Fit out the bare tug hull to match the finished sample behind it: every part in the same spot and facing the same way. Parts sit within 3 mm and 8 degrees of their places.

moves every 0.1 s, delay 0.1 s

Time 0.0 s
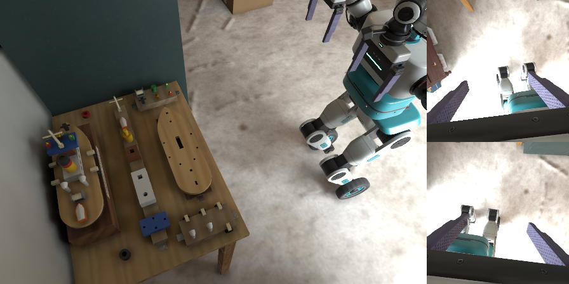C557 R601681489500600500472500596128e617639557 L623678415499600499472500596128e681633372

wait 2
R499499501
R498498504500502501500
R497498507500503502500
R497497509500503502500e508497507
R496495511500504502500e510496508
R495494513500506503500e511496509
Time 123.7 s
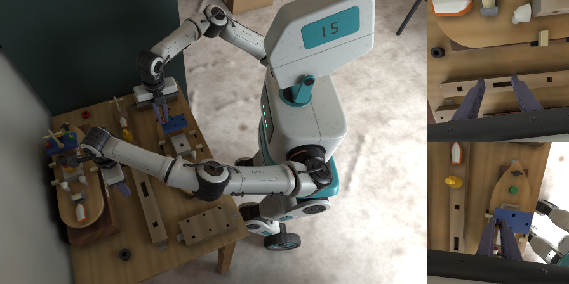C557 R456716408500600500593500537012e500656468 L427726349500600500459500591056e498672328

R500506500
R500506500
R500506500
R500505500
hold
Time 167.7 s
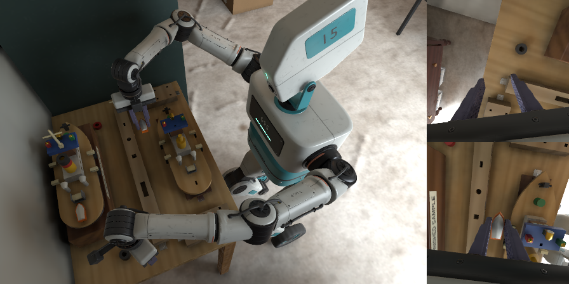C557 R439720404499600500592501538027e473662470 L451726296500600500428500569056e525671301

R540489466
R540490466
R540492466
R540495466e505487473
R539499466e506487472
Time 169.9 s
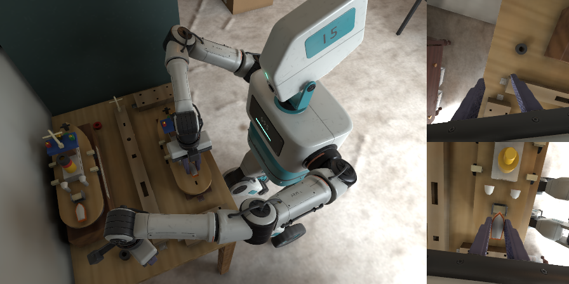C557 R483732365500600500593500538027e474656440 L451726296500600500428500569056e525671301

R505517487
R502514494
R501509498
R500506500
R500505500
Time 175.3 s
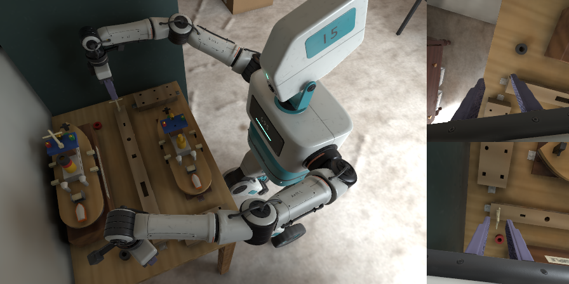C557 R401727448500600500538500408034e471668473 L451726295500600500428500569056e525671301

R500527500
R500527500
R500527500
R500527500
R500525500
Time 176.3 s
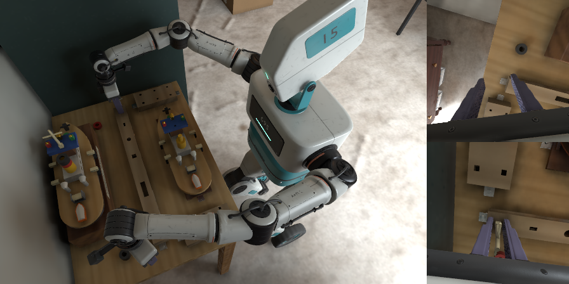C557 R401749448500600500538500408022e470677478 L451726295500600500428500569056e525671301

R500500500
hold
hold
hold
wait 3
R500492500
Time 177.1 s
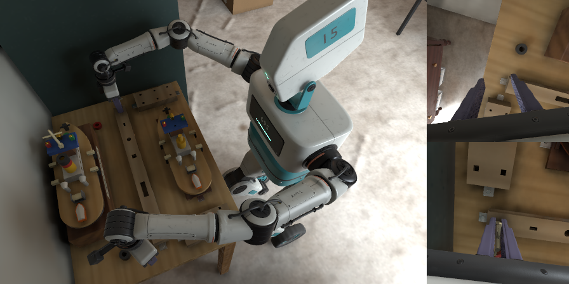C557 R401749448500600500537500407011e470677478 L451726295500600500428500569056e525671301

R501484499
R506479496
R514478493
R524476487
R533475482
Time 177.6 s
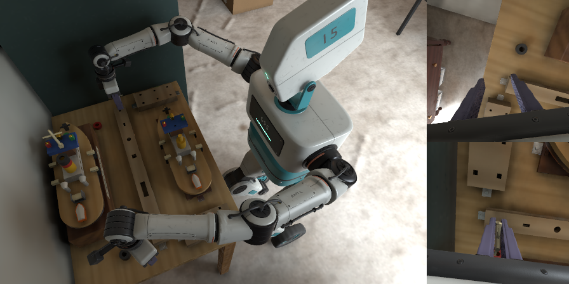C557 R404741446500600500537500407011e472673479 L451726295500600500428500569056e525671301

R538474479
R540474478
R541475478
R542476478
R541475477
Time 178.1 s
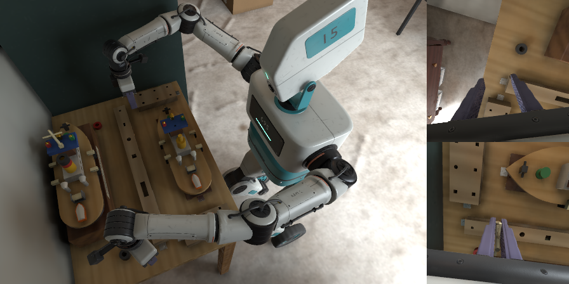C557 R424727435499600500537501407011e478666487 L451726295500600500428500569056e525671301

R541475477
R541475477
R542475477e508483496
R542476477e508482494
R542478476e507483492
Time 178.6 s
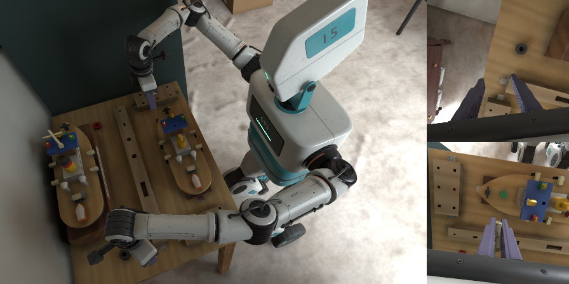C557 R447714423499600500537501407011e483659488 L451726295500600500428500569056e525671301

R542483476e505484491
R540489477e504486491
R533500482e502491493
R525509486e500496495
R514516492e498501498
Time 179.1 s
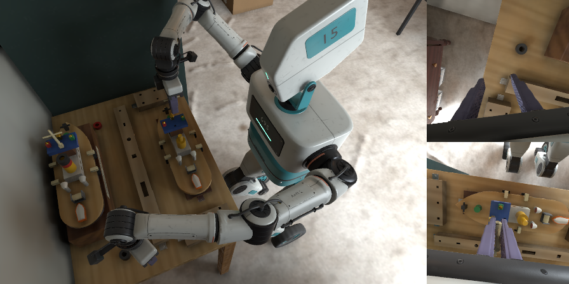C557 R468707411499600501537501407011e485651483 L451726295500600500428500569056e525671301

R507517496
R502511498
hold
R500500500
hold
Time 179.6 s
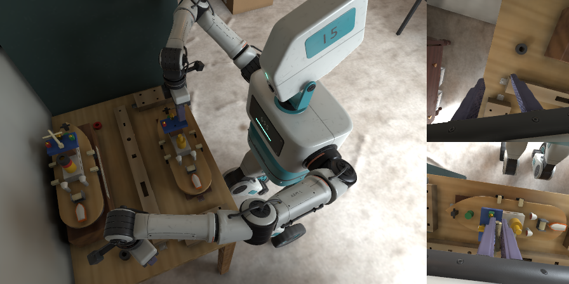C557 R472713409500600500537500407011e485651483 L451726295500600500428500569056e525671301

hold
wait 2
R492502497
R485505494
R486508494
R491509496
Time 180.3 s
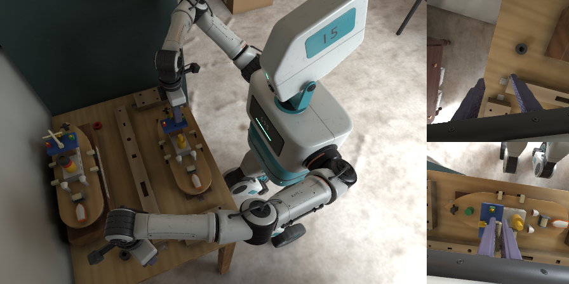C557 R468714407501600500537500407011e483652481 L451726295500600500428500569056e525671301

R496508498
R499508499
R500506500
R500505500
R500505500
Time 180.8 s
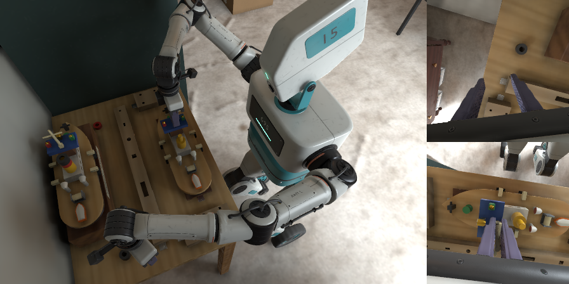C557 R467718407500600500537500407011e482653480 L451726295500600500428500569056e525671301

R500505500
R500504501
hold
R500500500
hold
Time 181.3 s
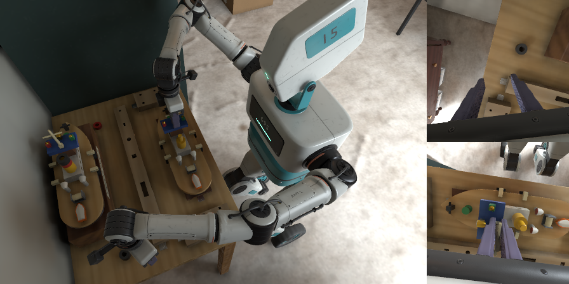C557 R467720407500600500537500407011e481654480 L451726295500600500428500569056e525671301

hold
R500503500
R500505500500500499510
hold
hold
hold
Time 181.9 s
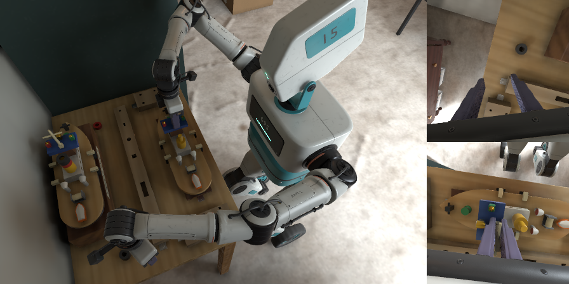C557 R467721407501600500537500407011e481655480 L451726295500600500428500569056e525671301

hold
hold
R500499500
R500492500
R500483500
R500472500e507489498
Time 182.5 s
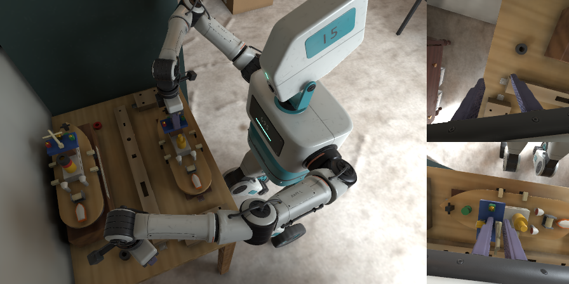C557 R467720407501600500537500407021e481654480 L451726295500600500428500569056e525671301

R500463500e509486496
R500459500e509486495
R500461500500499501500
R497468500500493502500
R494476501500487502500
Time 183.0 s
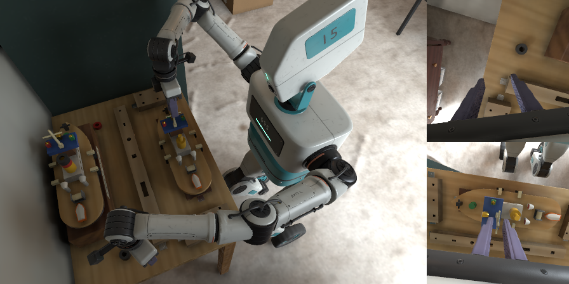C557 R466701407500600500538500407021e485648478 L451726295500600500428500569056e525671301

R487484504500483503500
R482491505500482503527
R479497506501482503500
R477502507501482504500
R477505507501482504500
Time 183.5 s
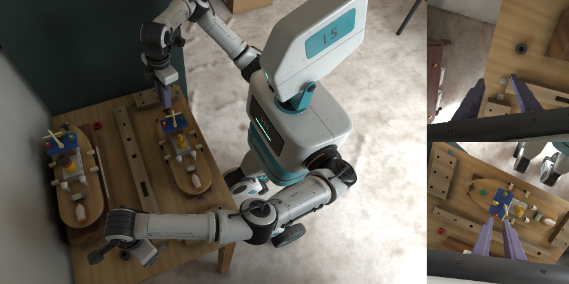C557 R459693409495600499564502423021e484648477 L451726296500600500428500569056e525671301

R478507506501482504500
R479508506501482504500e497506504
R479509506501482504500e497506505
R479510506501482504500e496508504
R479510506502482504500e496509503
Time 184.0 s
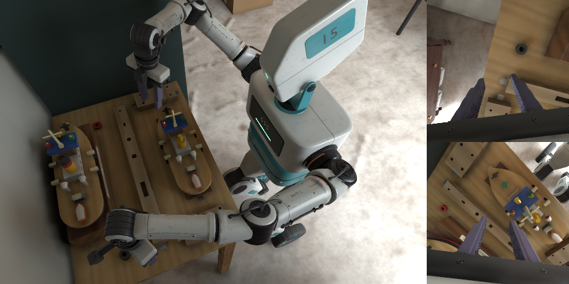C557 R447697412489599499586509449048e482653479 L451726295500600500428500569056e525671301

R479510506503482504500e496508503
R479510505502482504500
R480511506502482504500
R480511506503482504500
R480510505503482504500
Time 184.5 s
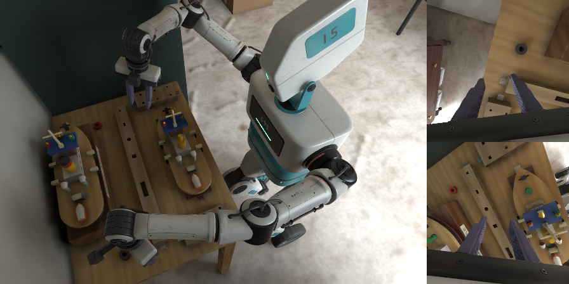C557 R436702415482598498597517482048e480658481 L451726295500600500428500569056e525671301

R480510506503482504500
R479511506504482504500
R479511506504482504500
R480511506504483504500
R480510506504483504500
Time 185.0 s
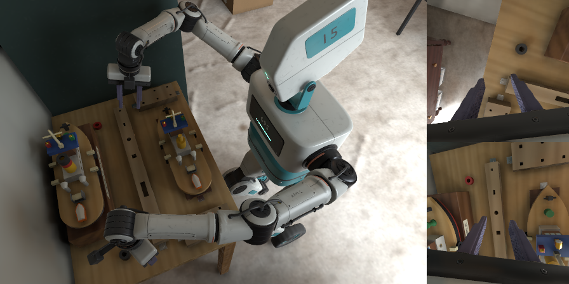C557 R424708418477597497596524517048e478662483 L451726295500600500428500569056e525671301

R480510506504482504500
R480510505505482505500
R480510506505483505500e499503501
R479510506505483504500
R480510506505483504500
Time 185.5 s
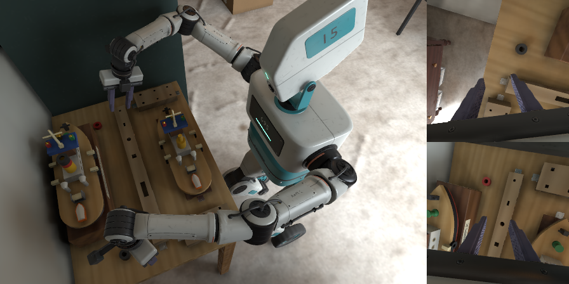C557 R413714422470595496583528549048e476666484 L451726295500600500428500569056e525671301

R480511505505483505500
R480511506506483505500
R480510506506483504500
R479510506506483504500
R479510506506483505500
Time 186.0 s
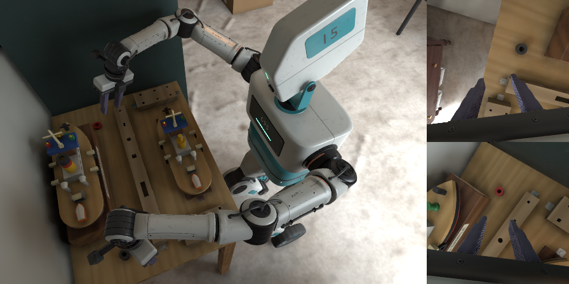C557 R402720425464593495560527575048e475669484 L451726295500600500428500569056e525671301

R480510506507483505500
R480510505507483505500
R480511505507483504500
R480510506507484504500
R480510506508484505500
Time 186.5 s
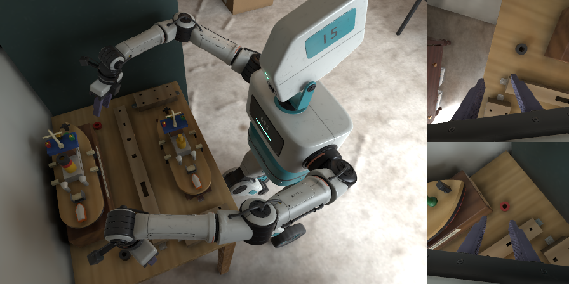C557 R391725428459591494530520593048e473673483 L451726295500600500428500569056e525671301

R480511505508484505500
R480512505508484505500
R481512505508484505500
R485512505507485504500
R488514504506488504500
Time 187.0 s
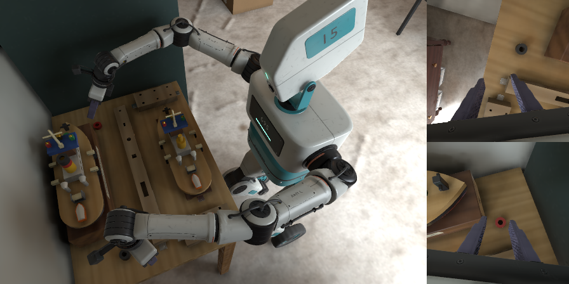C557 R381731431453588494502508600048e471677481 L451726295500600500428500569056e525671301

R494520502504493502500
R498525500e499506500
R500528500e499505500
R500526500e500508502
R500517500
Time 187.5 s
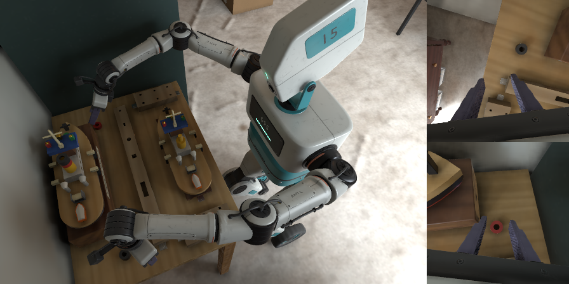C557 R377743432451587494487500599048e470681481 L451726295500600500428500569056e525671301

hold
hold
hold
hold
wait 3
R500507500
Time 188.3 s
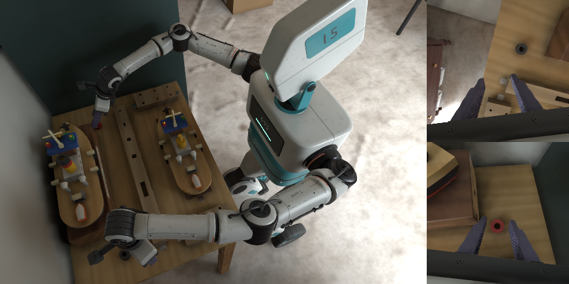C557 R377747432451587494488500599048e470682481 L451726295500600500428500569056e525671301

R500515501
R500518501
R500516501
R500511500
R500506500
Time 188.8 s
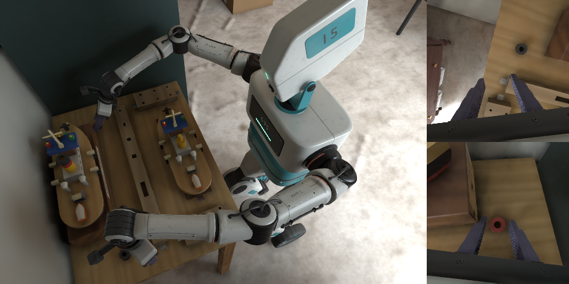C557 R377755432451587494487500599048e470685481 L451726295500600500428500569056e525671301

R500502500
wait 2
R500500500500500500460
R500500500500500500460
R500500500500500500460
hold
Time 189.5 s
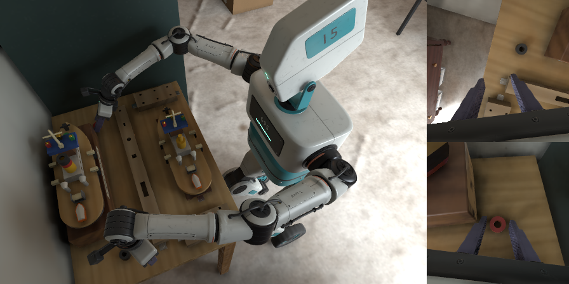C557 R377756432451587494488500599048e470686481 L451726295500600500428500569056e525671301

R500500500500500500467
hold
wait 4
R500492500
R500482500500502500500
R500470500500504500500
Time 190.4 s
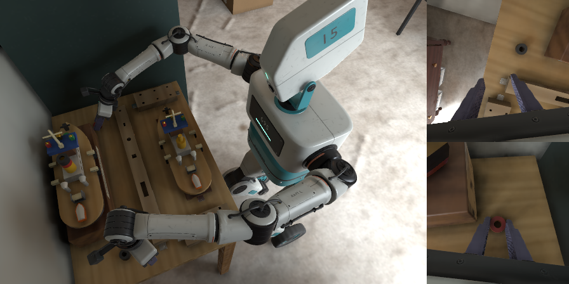C557 R377755432451587494487500599032e470685481 L451726295500600500428500569056e525671301

R501463500500506499500
R504459499500506498500
R509460497500507499500
R518461494500507499500
R527462490500508499500e506478500
